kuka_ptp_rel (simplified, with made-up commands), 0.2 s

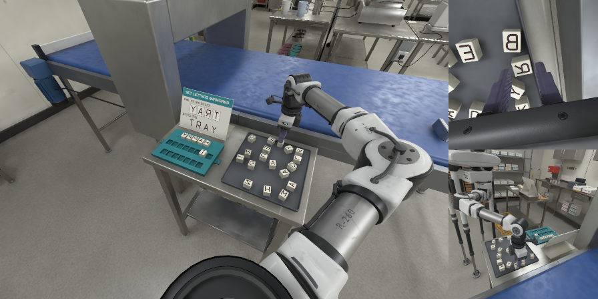R joints 57 99 -98 73 -80 84 -49, 825 -214 51, 2 0 -100, 90 -43 1, 33. Torso joints 606. Base. Head 2 46. Camera 251 2 559, 70 2 -72, 3 -100 0

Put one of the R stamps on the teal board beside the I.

PTP_REL {A1 0.24, A2 -0.37, A3 -0.29, A4 0.43, A5 -0.30, A6 -0.46, A7 0.17}
